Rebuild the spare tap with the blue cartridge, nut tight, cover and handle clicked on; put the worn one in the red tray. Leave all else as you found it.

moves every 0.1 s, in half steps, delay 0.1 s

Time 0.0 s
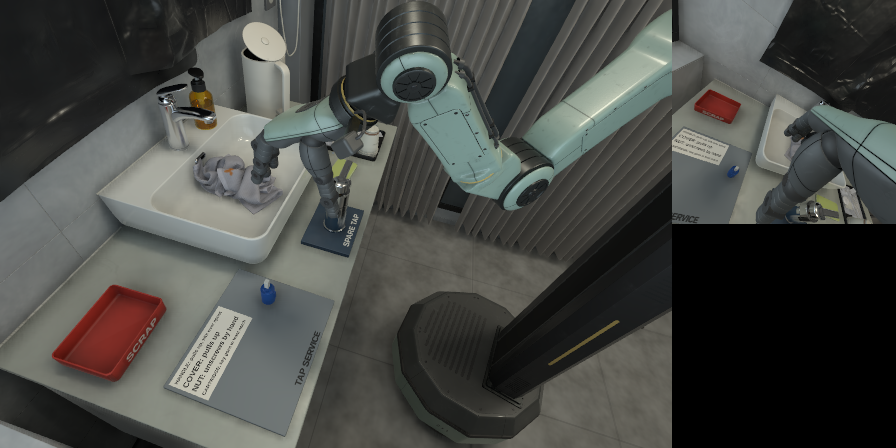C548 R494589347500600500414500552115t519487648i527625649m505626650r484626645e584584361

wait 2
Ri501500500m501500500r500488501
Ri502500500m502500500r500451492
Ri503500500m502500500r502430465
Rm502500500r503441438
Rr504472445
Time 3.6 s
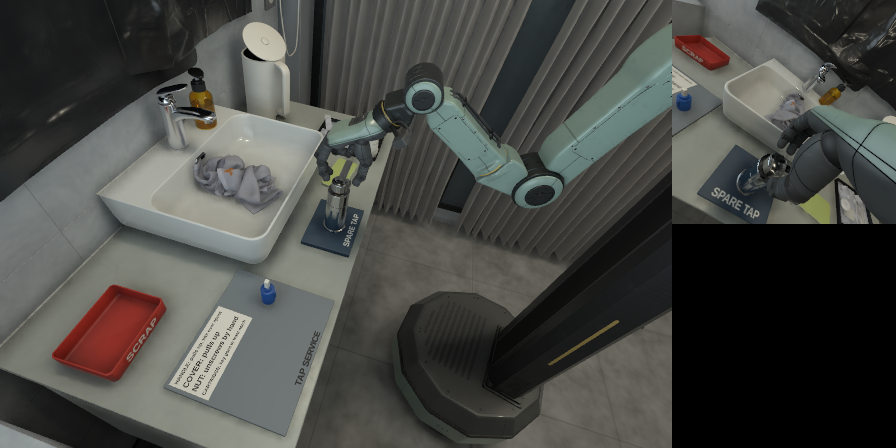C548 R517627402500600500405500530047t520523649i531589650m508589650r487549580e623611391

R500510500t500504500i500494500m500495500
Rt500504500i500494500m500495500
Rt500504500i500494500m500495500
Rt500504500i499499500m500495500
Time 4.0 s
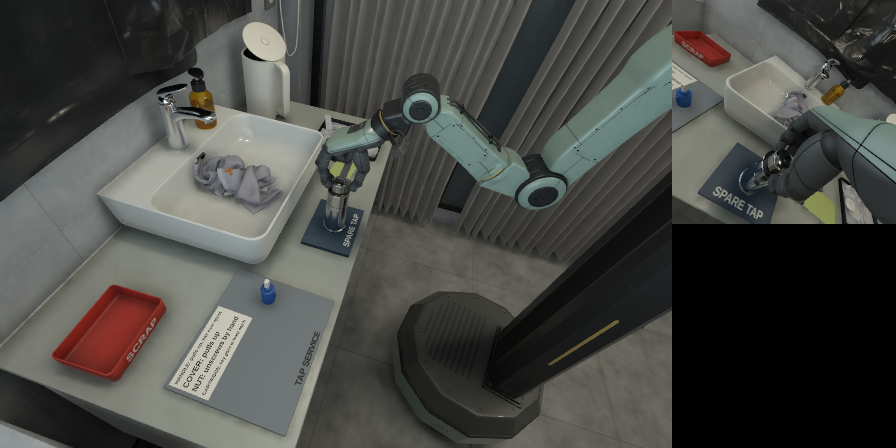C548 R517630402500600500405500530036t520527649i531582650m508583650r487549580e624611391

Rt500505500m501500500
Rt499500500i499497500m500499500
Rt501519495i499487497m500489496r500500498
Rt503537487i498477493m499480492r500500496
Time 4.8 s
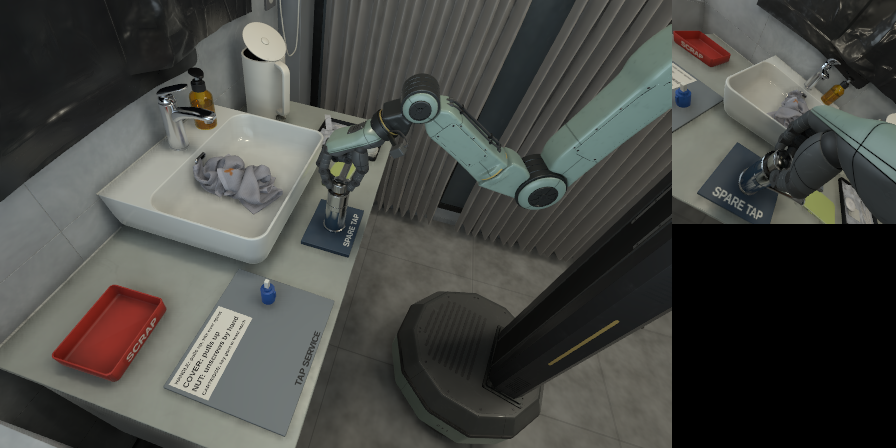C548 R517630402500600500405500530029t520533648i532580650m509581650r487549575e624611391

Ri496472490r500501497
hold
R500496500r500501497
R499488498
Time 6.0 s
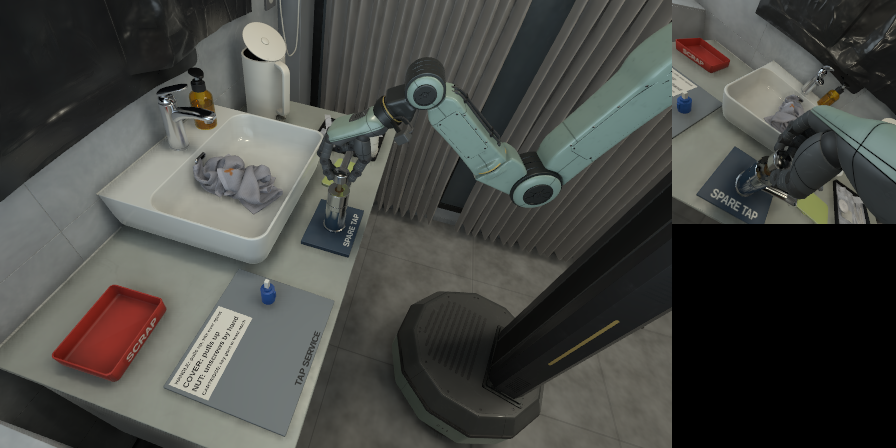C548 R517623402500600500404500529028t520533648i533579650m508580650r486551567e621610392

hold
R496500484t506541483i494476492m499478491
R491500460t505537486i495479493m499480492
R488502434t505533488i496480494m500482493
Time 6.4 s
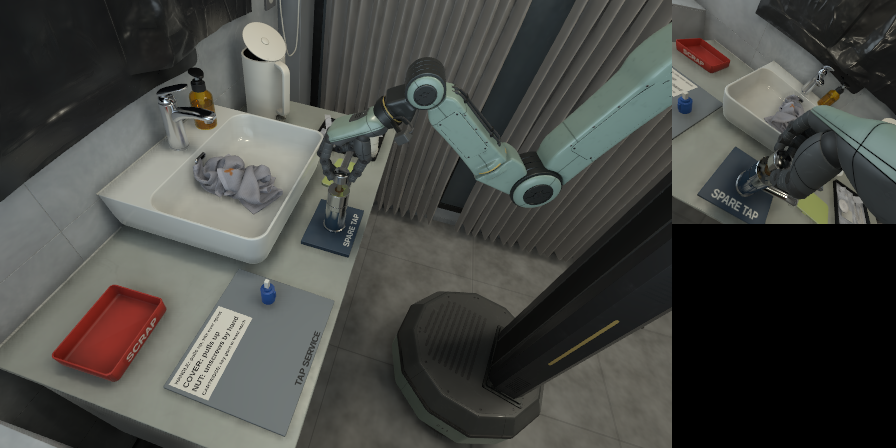C548 R517623399500600500404500530028t520532648i532580650m507580650r486551567e620610390

R484504412t504531490i497481494m500483494
R481508400502500499500t503529490m500484494
R481512398t503528491i496482494m500485494
R481520400499500498500t503527491m500486494
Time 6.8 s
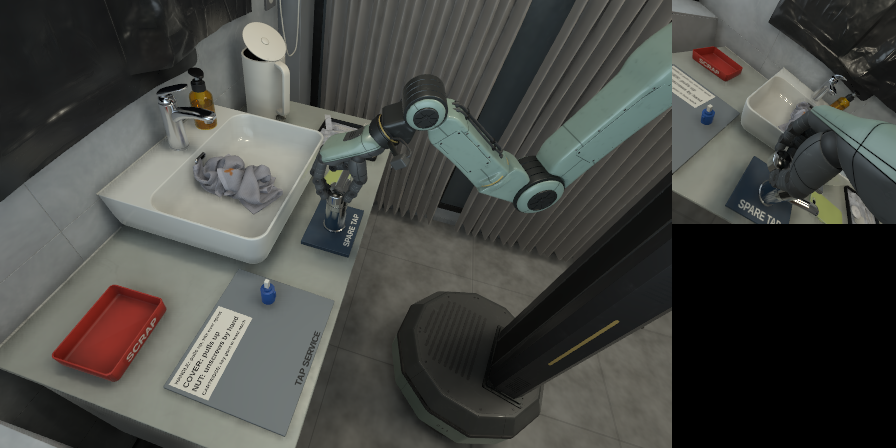C548 R513624379500600501405500530029t521532649i532580650m507580650r486551567e617609383

R481526400i497483495m500486495
R483534404t502527492i498484495m500487495
R484542408t502526492
R485556416
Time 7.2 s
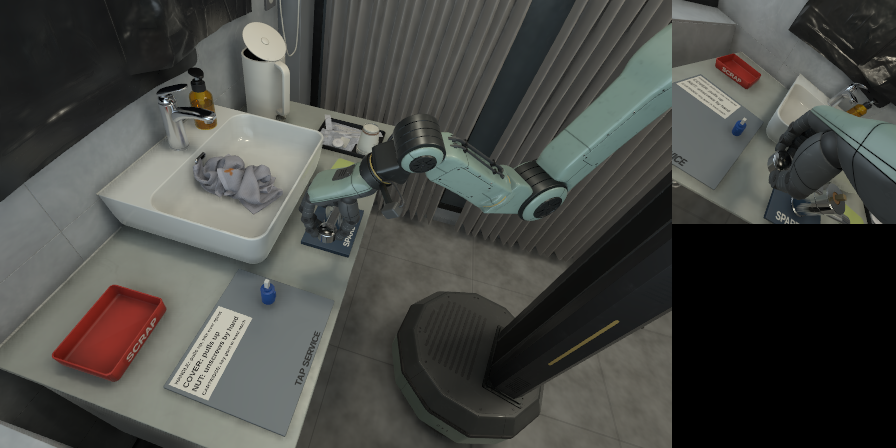C548 R509631357501600501405501530029t521531649i531579650m508580650r486551567e613607375

R486570428500500500500
R490582444
R493592460
R496588478498500501500
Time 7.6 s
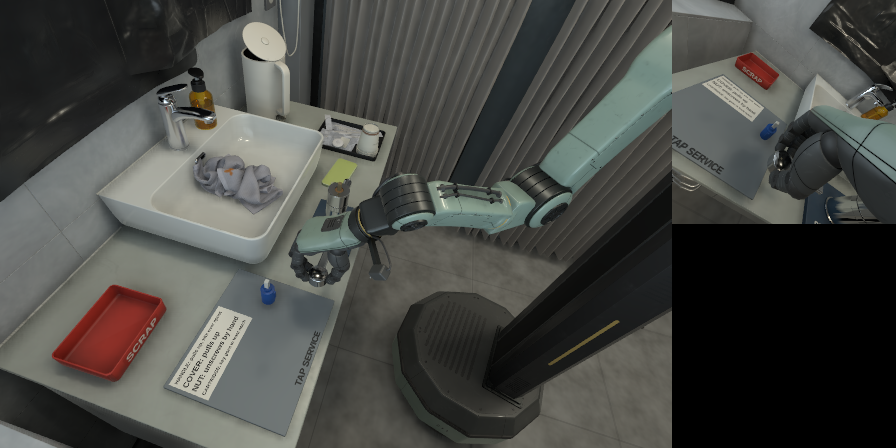C548 R506648342502600502405502530029t521531649i532579650m508580650r486551567e612605371

R499576492
R500556500
R501538502
R501520502
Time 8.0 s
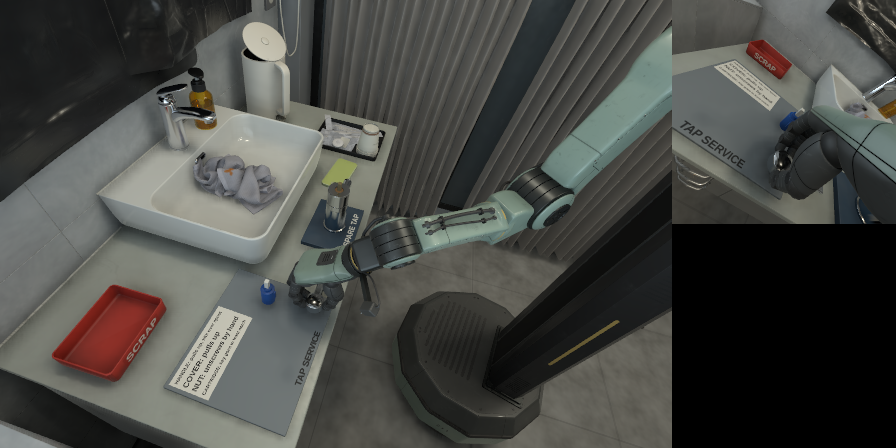C548 R505663340502600501405502530029t521531649i532579650m508580650r486551567e613605371

hold
hold
R501502502t501518495i498490497m500492497
Rt500505499i499497499m500497499
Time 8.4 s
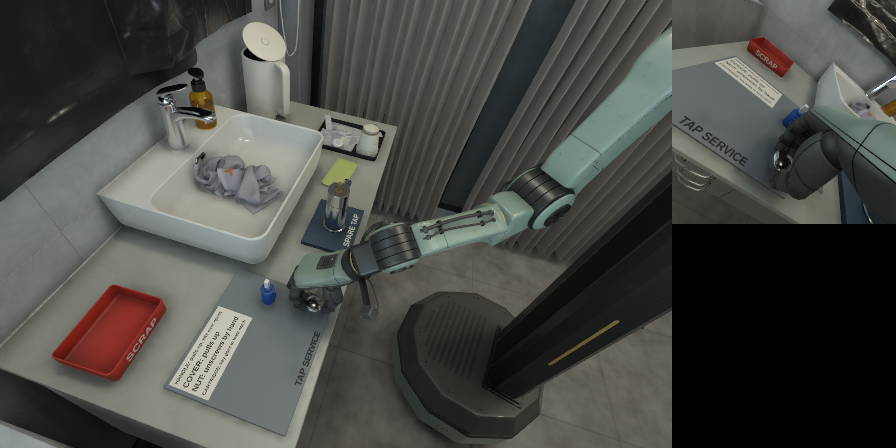C548 R505664340502600501405501530030t521531648i532579650m508580650r486551567e613606371

Rt500499500i500501500m500501500
hold
R500502500i500501500m500501500
R500502500500498500500t500500499i500501500m500501500
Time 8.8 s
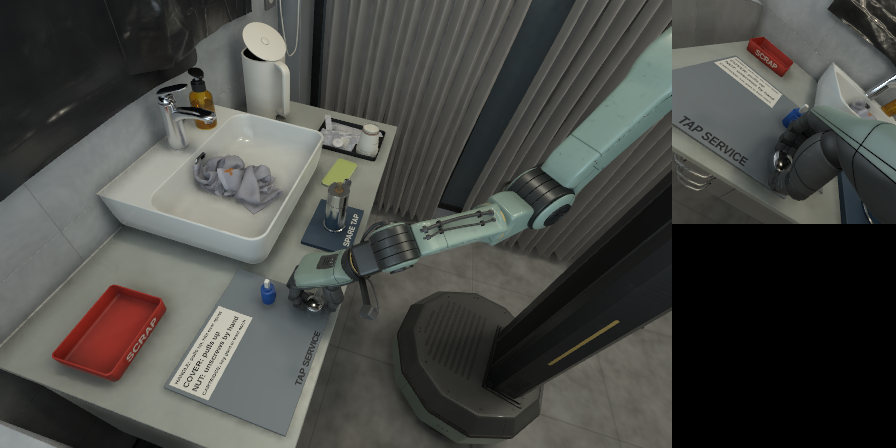C548 R505665340502600501405501530034t521528649i532581650m508581650r486551567e613606371

Rt500497500i500503500m500503500
R500496500t500494500i499508500m500508500r500498504
R500476500500502500500t499491500i499510500m500510500r501497507
R501450502496504500500t499490500i499511500m500510500r501497508
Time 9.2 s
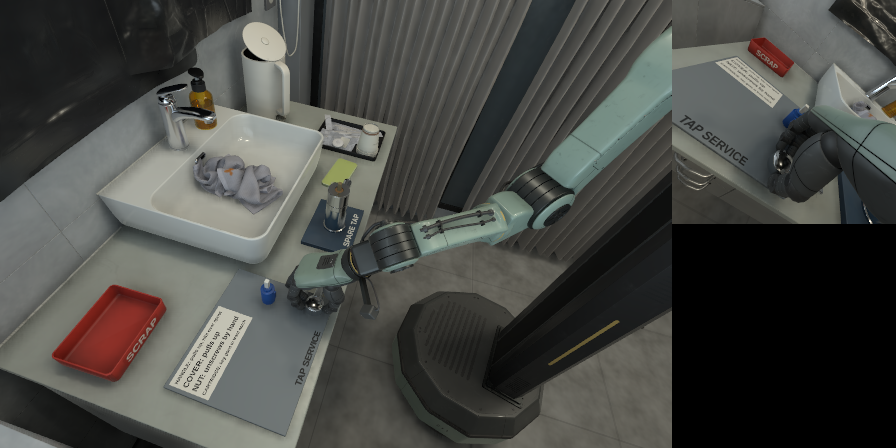C548 R505663340502600501405501530046t520523648i531588650m508589650r486549571e613606371

R501428508489510504500t499490500i500510500m500510500r500499507
R503416520481516507500t500490500i500510500m500510500r500500505
R507410536476518509500i500508500m500508500
R511412551474518510500r500500502
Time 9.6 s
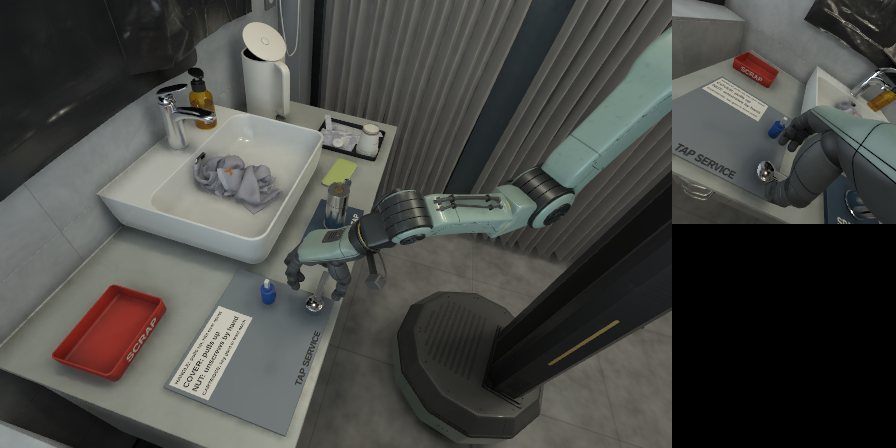C548 R506644344496599487408501539071t520511648i531601650m508601650r486548579e616608374

R515426567475520512500
R517438579475520514500
R519450589475520514500
R521458595476520516500
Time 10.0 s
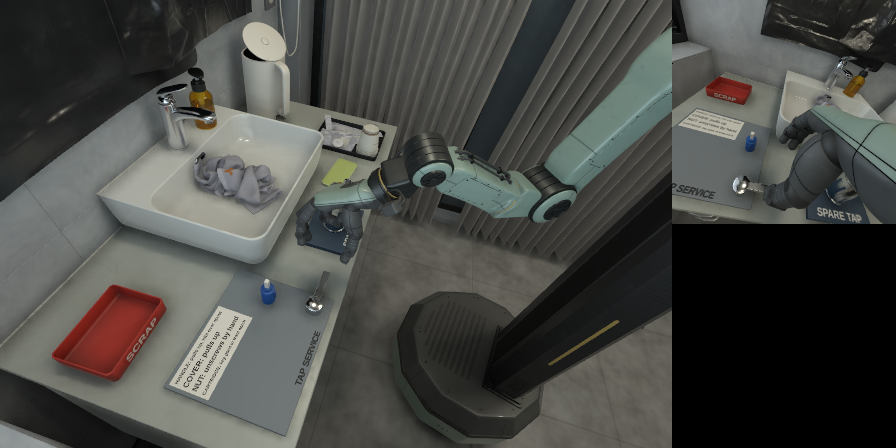C548 R509630360482594470415501553074t520510648i531603650m508603650r486548580e625611383

R522470598478518515500
R523478600479518517500
R521486601479520519500
R523492600479520519500
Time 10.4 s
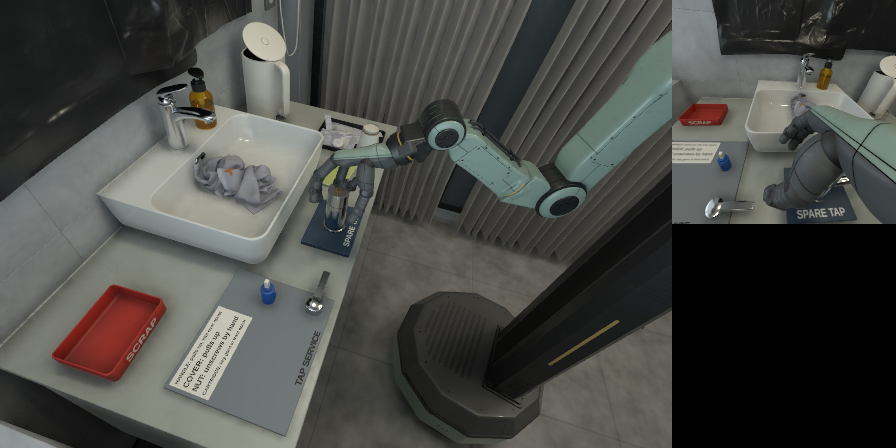C548 R514624382465584458423500564074t520510648i531603650m508603650r486548580e637614389

R523496594481518518500
R519498585483516517500
R514502565488514513500
R510502543493510509500
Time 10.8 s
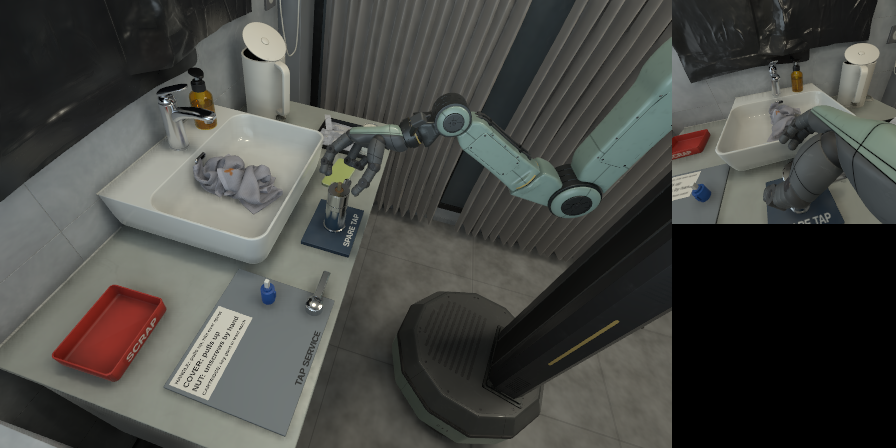C548 R518622400450573453431500573074t520510648i531603650m508603650r486548580e648615390

R506500521
hold
hold
R499502498
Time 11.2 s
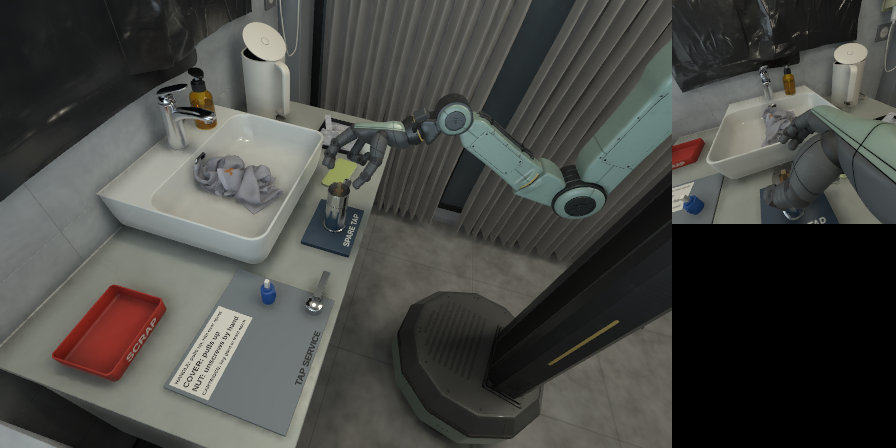C548 R518622403448571453433500574074t520510648i531603650m508603650r486548580e649615390

R500504500t500503500i500499500m500498500
R500522500t500507500i500496500m500495500
R500542500
R499556498t500505500i500496500m500495500
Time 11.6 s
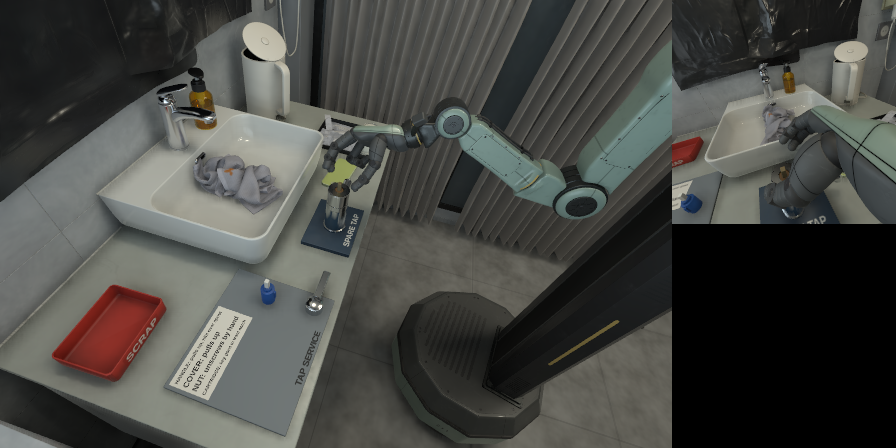C548 R518627403448571453433500574065t520515648i531600650m508599650r486548580e651615389

R498560501t500504500i500496500m500495500
R500550500i500495500m500495500
R500536500t500503500i500495500m500495500
R500518500t500503500i500495500m500495500
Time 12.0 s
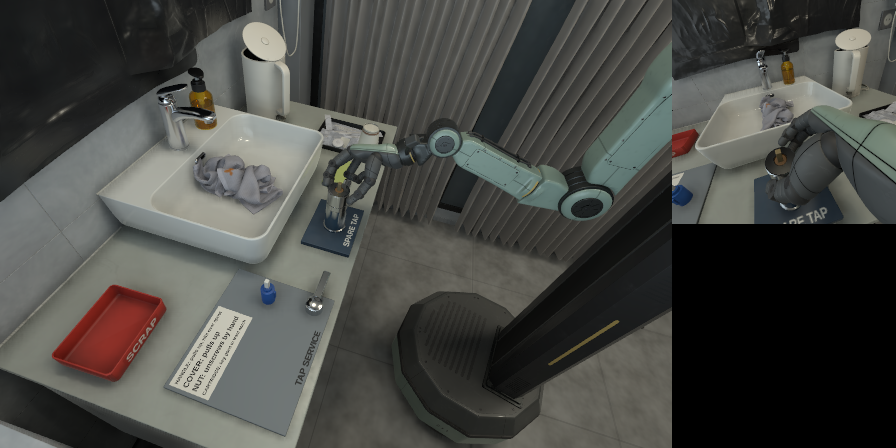C548 R518638403448571453433500574055t520519648i531594650m508593650r486548580e653615389

Rt500503500i500495500m500495500
Rt499504501i500494500m501500500
R502500499t499504500i500494499
Rt499500500i500498499m500498499
Rt501518496i499490498m499488497r500500498
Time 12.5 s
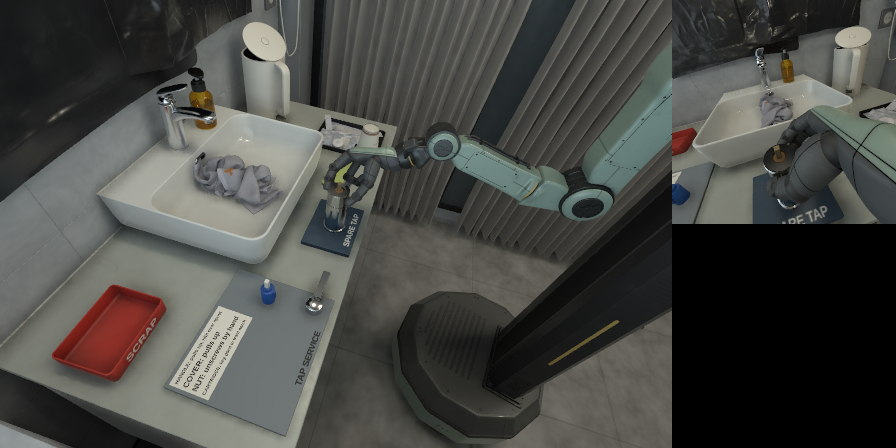C548 R518639403448571453433500574050t519522649i531590650m508592650r486548580e653615389

Rt503536490i498480496m499479494r500500496
Rt505549482i497473493m499474491
Rr500500496
Rt505549481i497473492m499473490r500500497
Rr500500497
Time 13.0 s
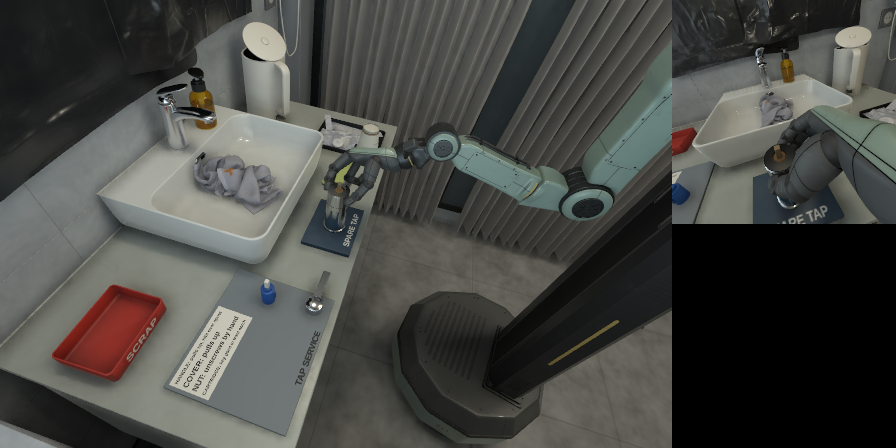C548 R518639403448571453433500574045t520525648i531589650m508590650r486548575e653615389

Ri497472492r500501497
hold
R500490500t506548481r500501497
R502480499
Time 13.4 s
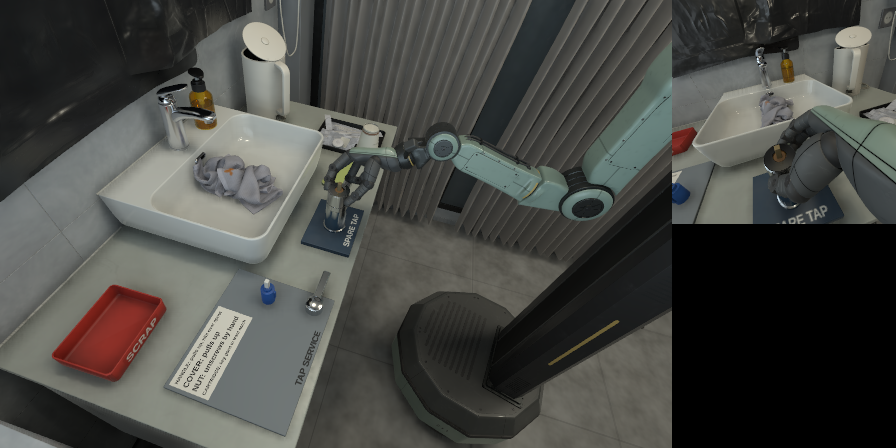C548 R518639403448571453433500574045t519525648i531589650m508590650r486549571e653615389

R502468499r500501497
R503462501
R500452500498500501500
R500444500r500502499
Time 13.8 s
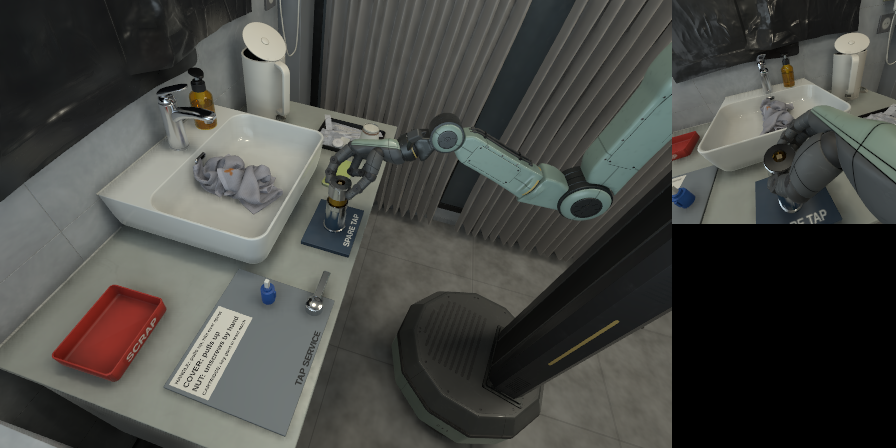C548 R518630403448571453433500574045t520525649i531588650m508589650r486550568e651615389

R498448501
R498460501
R500480500
hold
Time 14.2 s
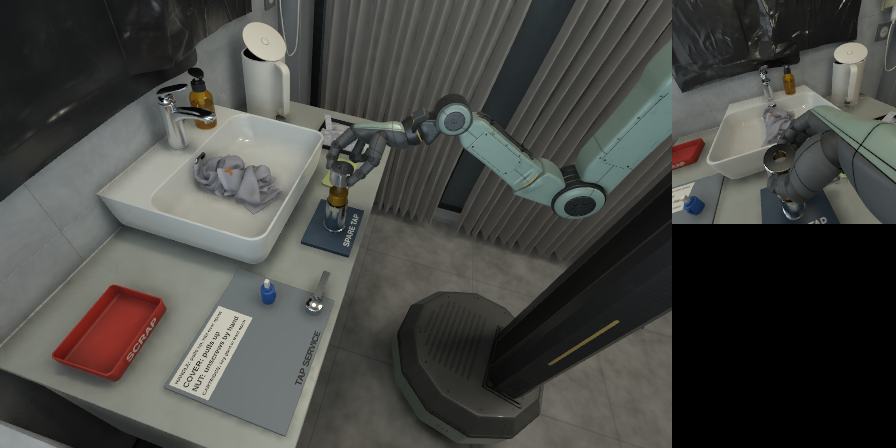C548 R518622403448571453433500574045t520525649i531588650m508589650r486552567e649615390

R500500500
hold
R500496500500502500500t504546482i497474493m500475491
R503478501500504500500t503540487i497477495m500478493
R505460507502508499500t503536489i497480495m500480494
R512464521502510499500t503533491i498482496m499482495
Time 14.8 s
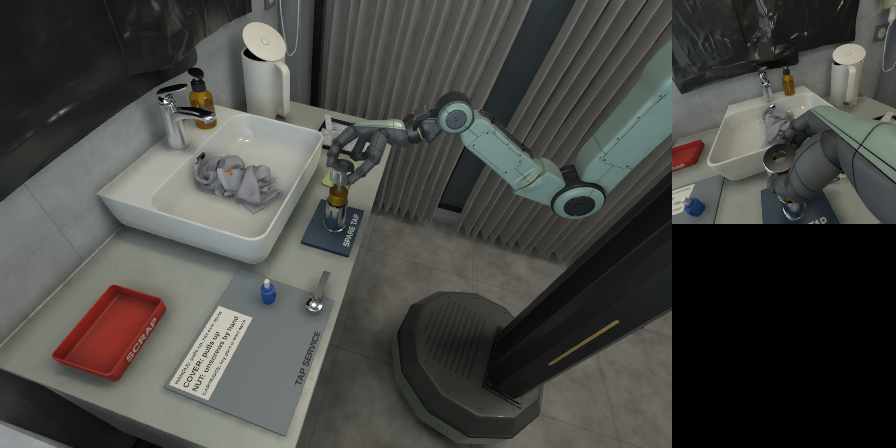C548 R518619403446571454435500576045t520524649i531588650m509589650r486552567e648615390

R522478536502510499500t502531491m499483495
R535490559502514499500t502530492i498483496m499484495
R546498577502516499500t502529493i498484497m499485496
R550502582502518499500t502528493i498485497
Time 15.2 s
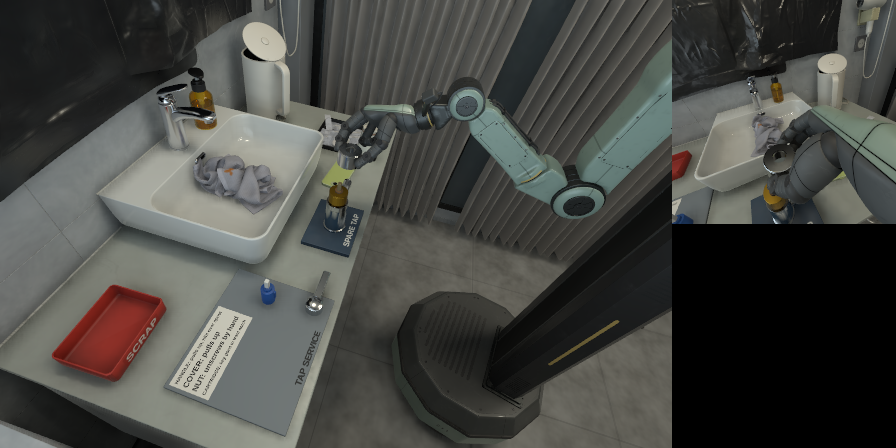C548 R524614414443572460443499582046t520524649i531588650m508589650r486552567e651615389

R546504577502518499500t502528493
R539520562501516497500t502527493m500486496
R529540549501514497500i498486497
R521568539502510499500t502527494
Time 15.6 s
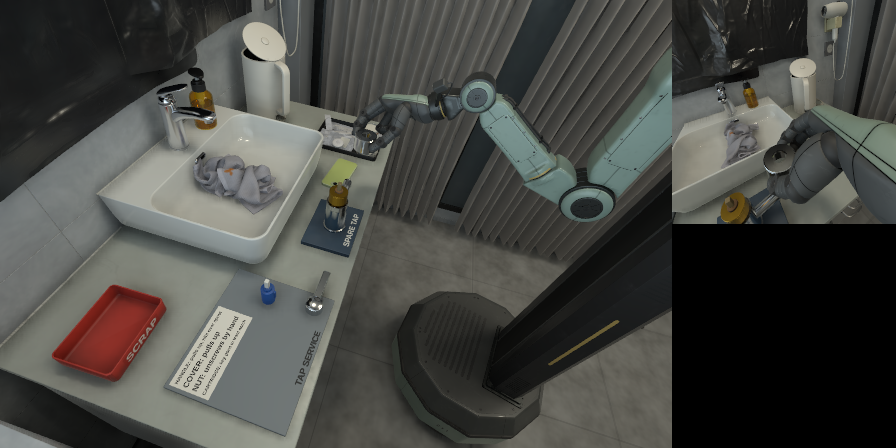C548 R534617430439572468453499588046t520523648i531588650m508589650r486552567e656615387

R518590530502508499500
R514602520
R509606514
R505608509
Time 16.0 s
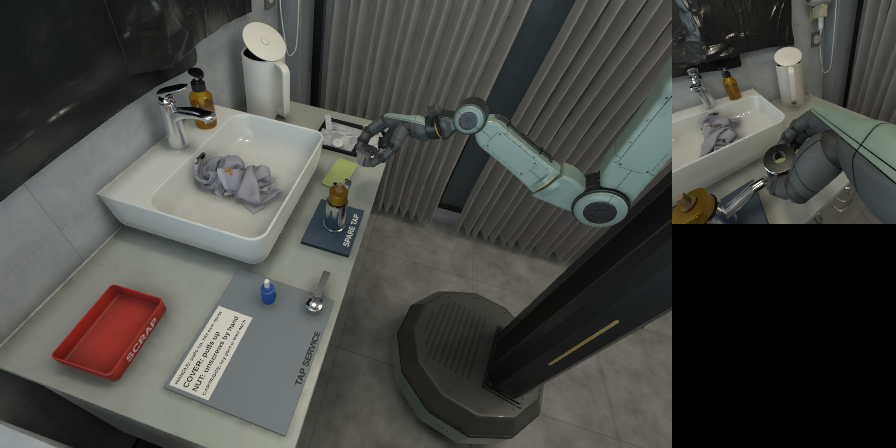C548 R537638436438573471457499590046t520523649i531588650m508589650r486552567e662615383

R502606506
R501594502
R502576499
R502554499
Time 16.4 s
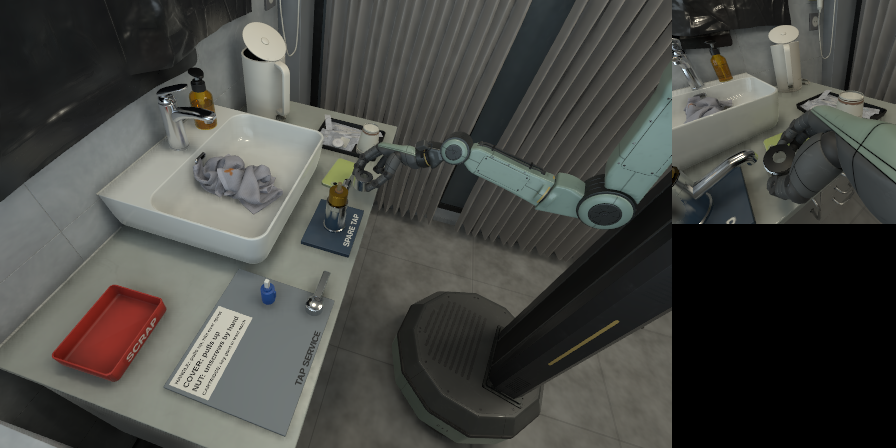C548 R538659437438573471457499590046t520523649i530588650m508589650r486552567e663615383

R500532500
R500514500
R500504500
Rt501527494m500488497
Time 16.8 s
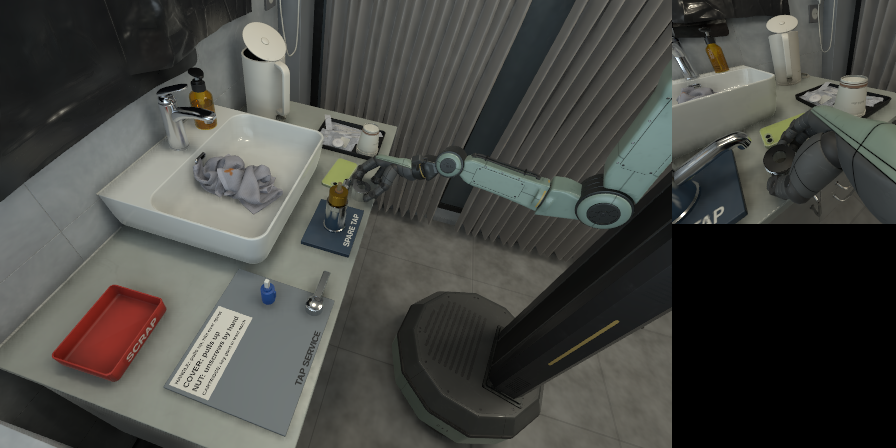C548 R538665437437573472457499590046t520523649i531588650m508588650r486552567e662615383

hold
Rt501520496i499490498m500491498
Rt500507499i500497499m500497499
Rt500499500i500501500m499500500
R500502500500498500500m500501500
Ri500501500m500501500
Rt500500499i500501500m500502500
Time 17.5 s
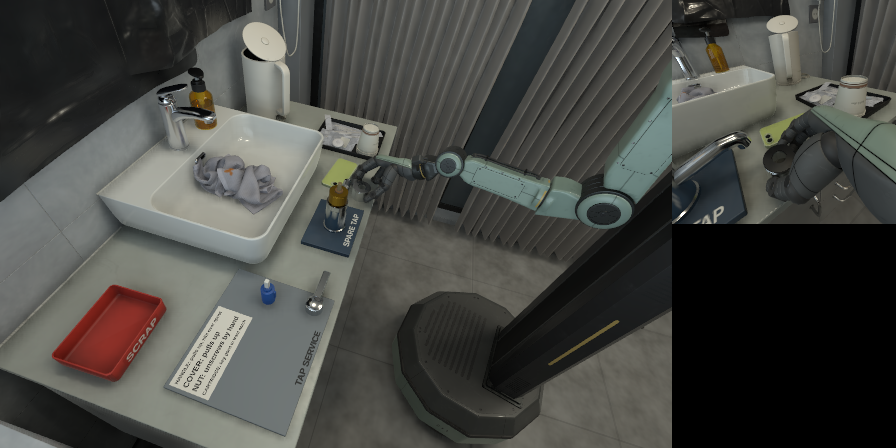C548 R538665437438573471457498590050t521520649i531589650m508589650r486552567e662615383

Rt500498500i500503500m500504500
Rt499494500i500506500m500508500r500498503
R498498501t499492500i500508500m500511500r500497507
R500476500t499495500m500511500r500497508
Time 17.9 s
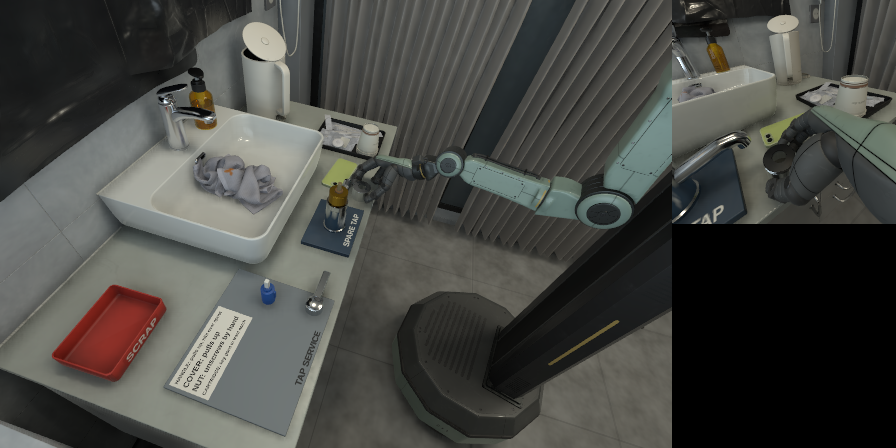C548 R538666437438573471457498590058t520517649i531594650m508594649r486551569e662615383

R497448499499500498500m500505500r500498508
R497428497505496490500t500501500m500499500
R493418494510488481500m500497500r500500503
R487414488512484476500m500497500r500500502
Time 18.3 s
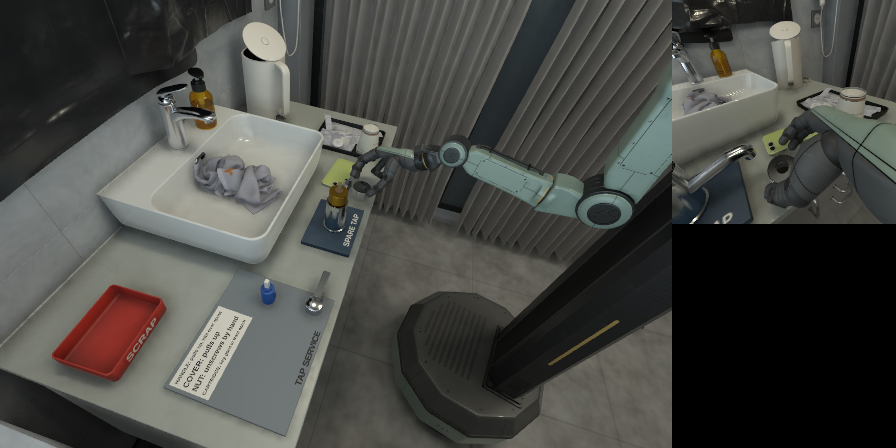C548 R538653436443577472455499589067t519514648i531598650m508601649r486548578e661615384

R481416477513482474500
R474422465515480473500
R468428454518478474500
R462438444518478474500
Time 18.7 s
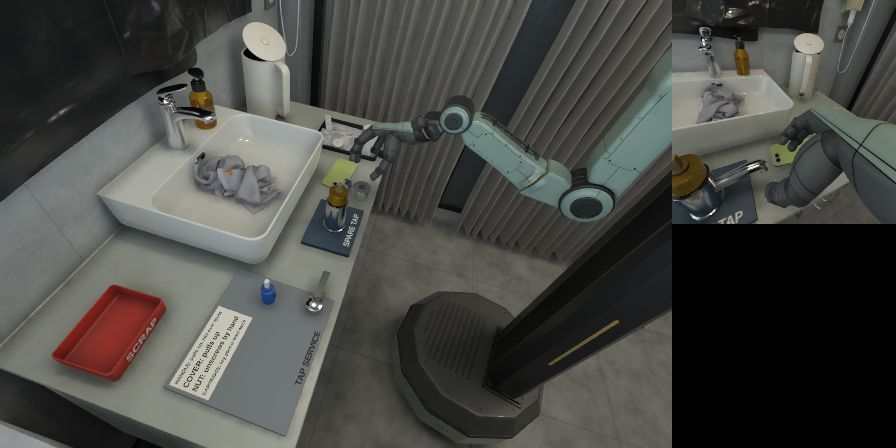C548 R534636431462589475443499582065t520514648i531598650m508599650r486548580e649615390

R459450436520480473500
R454462430521480475500
R453472426519478478500
R455480425519480478500
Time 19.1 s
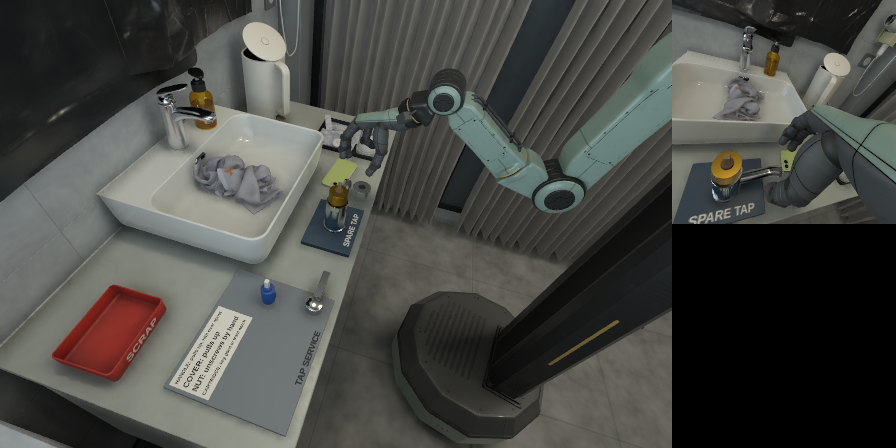C548 R526626417484598486431499572065t520514648i531598650m508598650r486548580e631613392

R458488428520482480500
R465492441518484485500
R474496459511488489500
R488500481505494496500
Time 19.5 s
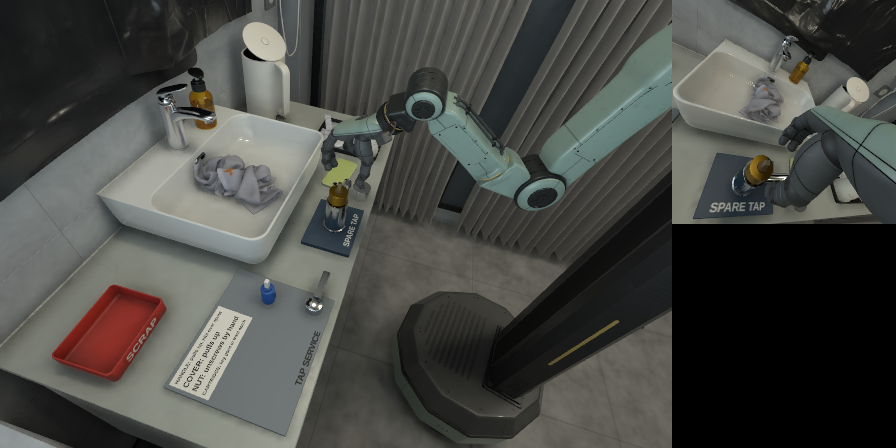C548 R518624403499600499422500563065t520514648i531598650m508599650r486548580e619610388

R499500496
hold
hold
R498520501t500502500i500498500m500499500
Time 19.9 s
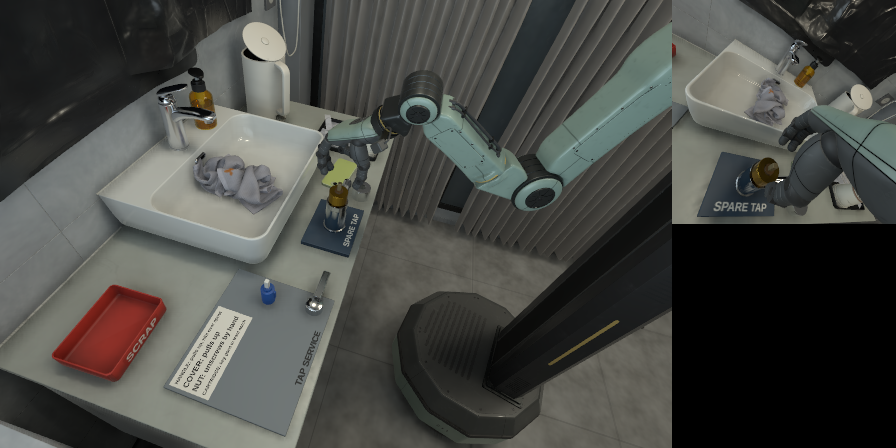C548 R517624402500600500421499561065t520514648i531598650m508599650r486548580e619610388

R499540503t500505500i500495500m500495500
R499552503i500495500
R500556500t500504500i500495500m500495500
R502548499t500504500i500495500m500495500
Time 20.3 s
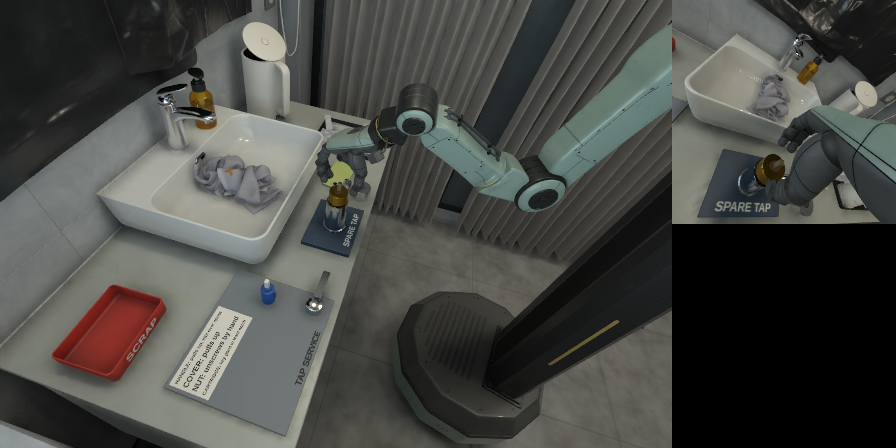C548 R517633402500600500421500561057t520518648i531594650m508594650r486548580e623611388

R500534500500500500500i500495500m500495500
R500518500t500504500i500495500m500496500
Rt500504500i500495500m500496500
Ri500495500m500496500
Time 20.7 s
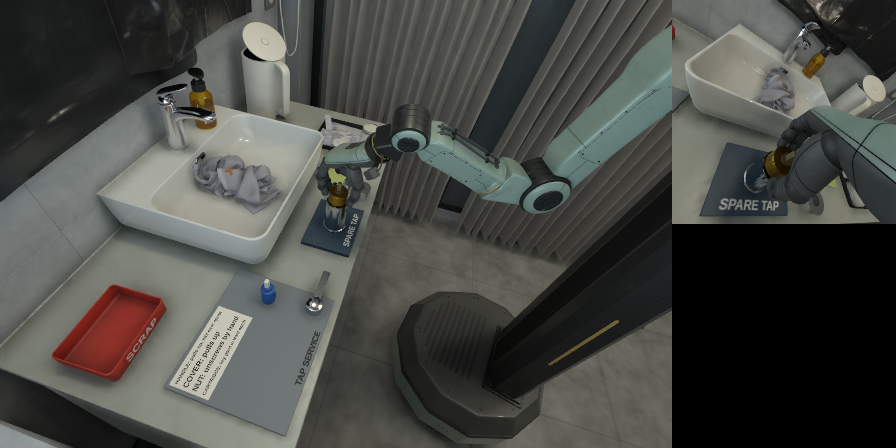C548 R517640402500600500421500561047t520522649i531588650m508589650r486548580e624611388

Rt500504500i500495500m500496500
Ri500501500m500496500
Rt500506499i499496499m500497499
Rt501521495i499489497m500491497r500501497
Rt503534490i498482495m499485494r500500496
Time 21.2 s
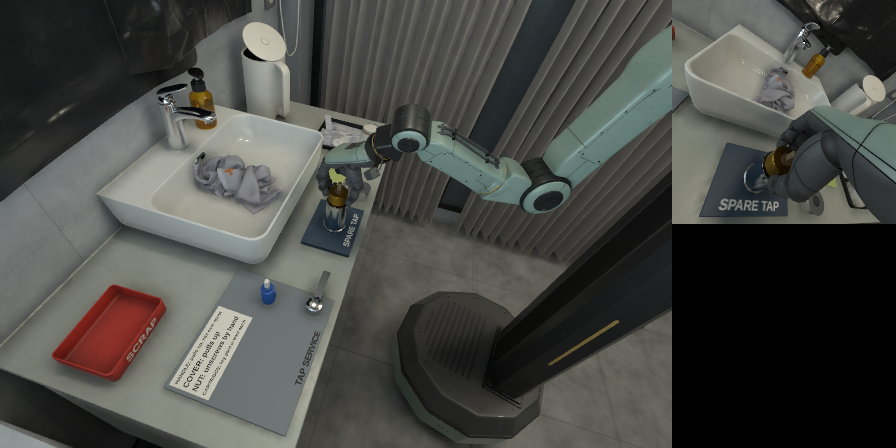C548 R517640402500600500421500561040t520526648i531585650m508585650r486548579e624612388

Rt503536489i498481495m499483494
Rt504536489i497480495m499482494r500500497
Rr500500497
Rt504536488r500500497
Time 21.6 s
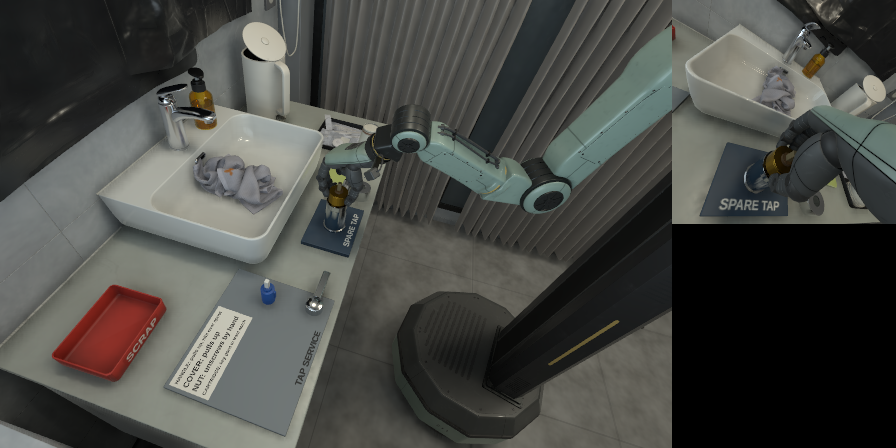C548 R517640402500600500421500561038t520527648i531584650m507584649r486549574e624612388

R501498502500496500500r500501497
R500498500500470500500r500501497
R500498500500444500500
R501498502500434500500t502532490i498482495m501485495r500501497
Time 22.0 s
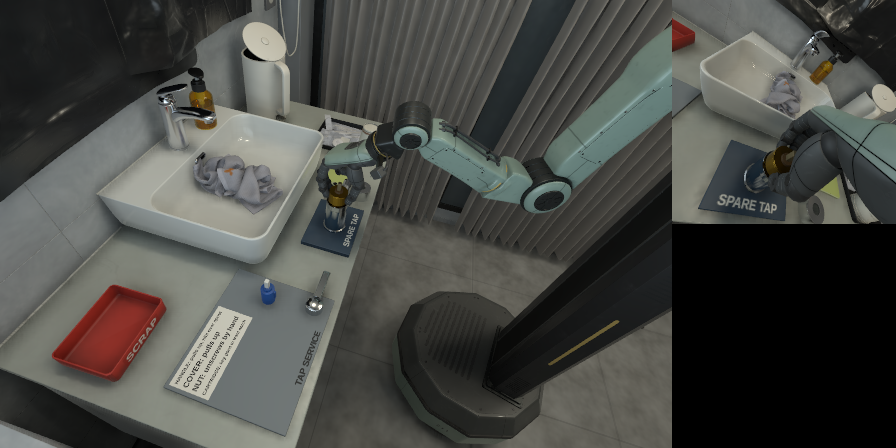C548 R517640402500600500409500542038t521527648i530584650m507584649r486549571e627612390

R500498500500434500500t502536488i498480495m500483494
R500498500498434501500m500483494r500501498
R500498500498434501500r500502498
R500498500500434500500
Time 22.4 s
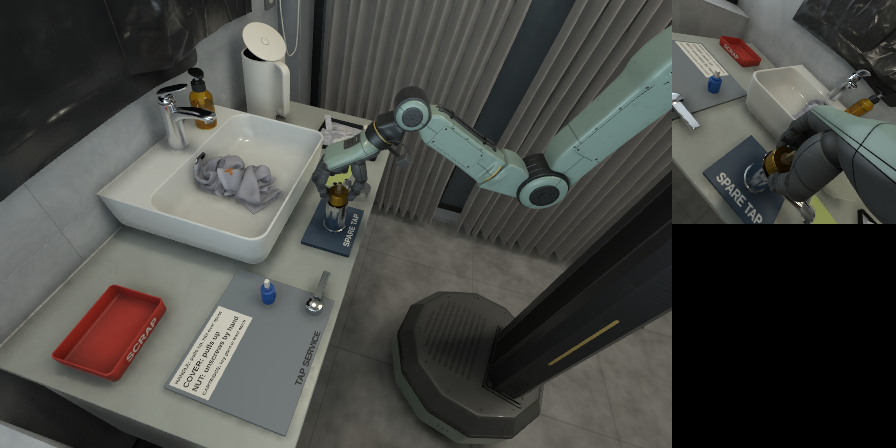C548 R517640402500600500400500492038t521527648i531584650m507584649r486551568e626612394

R500498500500432500500
R500498500500444500500
R500498500500472500500
hold
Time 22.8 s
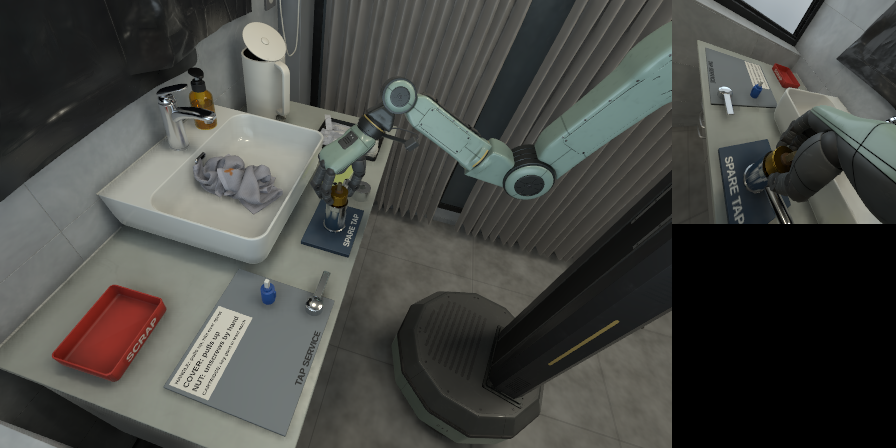C548 R517639402500600500411500455038t521527648i531584650m507584649r486552567e620610398

Rt500530491i498483495m500486495
Rt500527493i498485496m500488496
Rt499525493i499486496
Rt500529492i498484496m500487496
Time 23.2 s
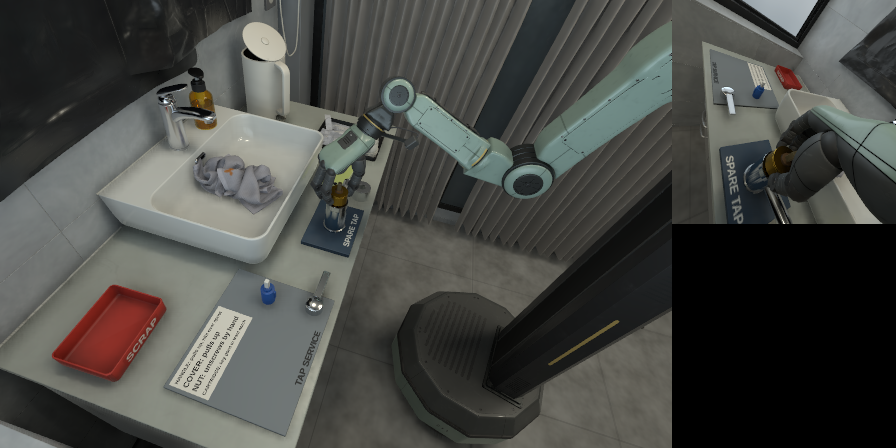C548 R517639402500600500411500455038t520527649i531584650m507584650r486552567e620610398

Rt500528492i498485496
R502498499t501531491i498483496m500486495
Rt500526493i499486497m500488496
Rt501527492i498485496m500487495
Rt501531491i498483496m500485495
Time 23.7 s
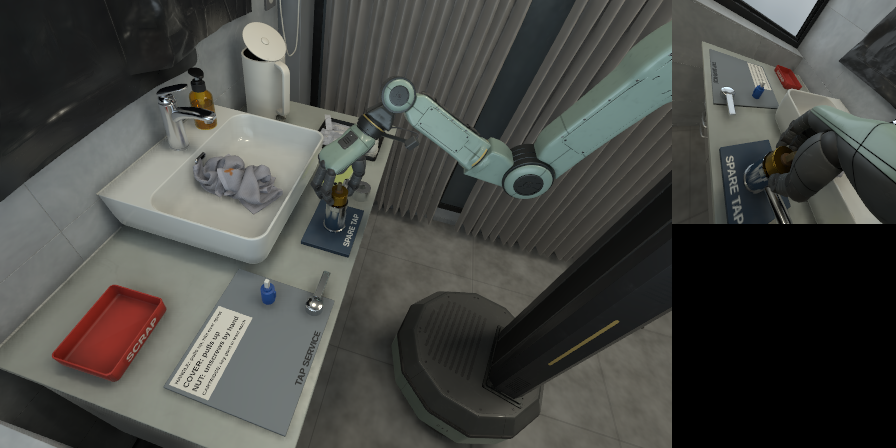C548 R517639402500600500411500455038t519527648i531584650m507584650r486552567e620610398

Rt501527493i498486497m500487496
Rt500510498i500495499m500495499
R500498500500502500500t500499500i500501500m500501500
hold
Rt500499500i500501500
Ri500501500m500501500
R500498500499500498500t500498500i500502500m500502500
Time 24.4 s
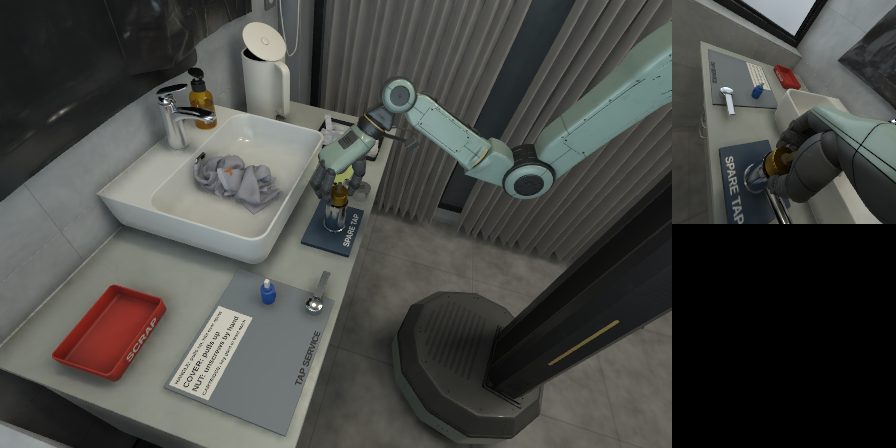C548 R517639402500600500410500456043t519524649i531586650m507586650r486552567e620610398

R497496497503498492500t500497500i500504500m500504500
R490496495506498487500i500503500
R481496501507498485500t500499500m500501500r500498505
R475496507509500484500
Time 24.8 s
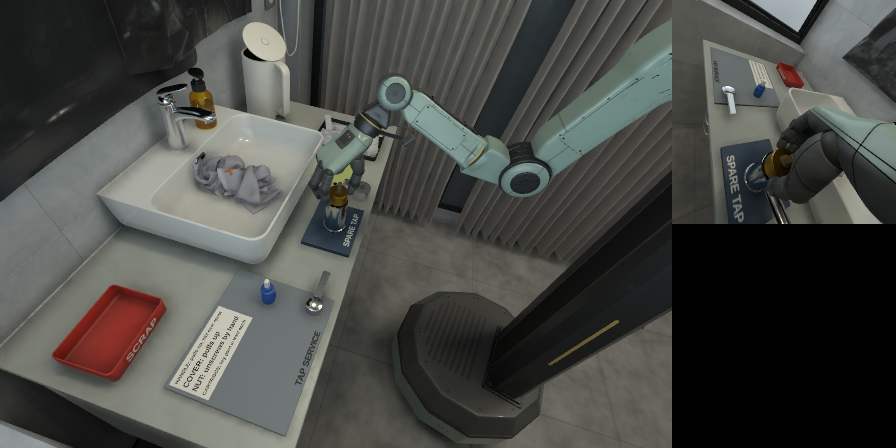C548 R516639402507600503411507455050t519520649i531590650m507590650r486552567e614607399

R468496512
R461496510t499505500
R457496499t500508499
R458496484t501510499
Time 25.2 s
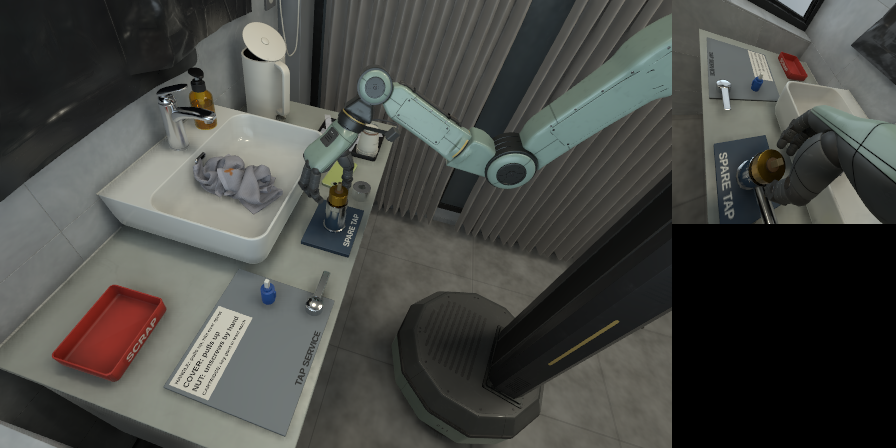C548 R509638404513599506412514455055t517515649i531590650m507589650r486550572e605603400

R468498467t504511499
R484500457500500500500t506510500
R502500454t507506500
R518500457t511503500
